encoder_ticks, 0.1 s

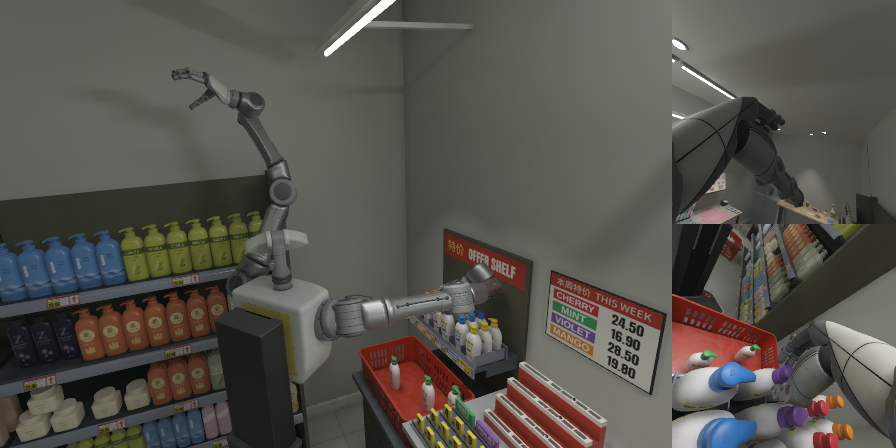R joints 73 60 -88 42 -31 88 53, 697 -381 1063, 16 15 -98, -36 93 9, 36, tips 15 26 134, 26 77 135, 7 78 135, -11 44 66. L joints 150 15 62 58 144 -56 70, 61 356 2043, -63 76 -17, 57 30 -77, 104, tips 9 10 133, 25 -112 135, 6 -113 135, -11 -113 131. Torso joints 800. Base. Camera -729 -760 1855, 81 54 -25, 54 -84 -7
2882,2734,1042,2522,1695,3052,2652,36,15,26,134,26,77,135,7,78,135,-11,44,66,3760,2219,2749,2711,3687,1408,2844,104,9,10,133,25,-112,135,6,-113,135,-11,-113,131,800,0,0,2048

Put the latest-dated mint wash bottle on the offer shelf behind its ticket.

2899,2769,1050,2573,1688,3054,2678,35,14,25,134,25,76,135,7,76,135,-11,44,70,3760,2219,2749,2712,3687,1409,2844,104,9,10,133,25,-112,135,6,-113,135,-11,-113,131,800,0,0,2048
